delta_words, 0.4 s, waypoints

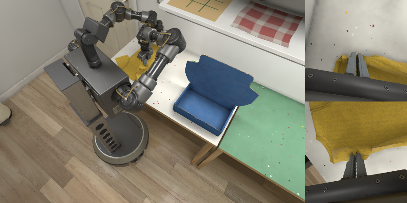R -70 951 901, -9 100 4, 72 4 69, 4. L 100 996 1083, 38 88 -29, -61 0 -79, 4. Base. Camera 1060, -1 86 51, 100 1 0

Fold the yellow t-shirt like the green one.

R left 26 down 20 away 21 cw 9 tipleft 1 open 2 L left 14 down 8 away 10 tipnear 2 tipright 2 open 2
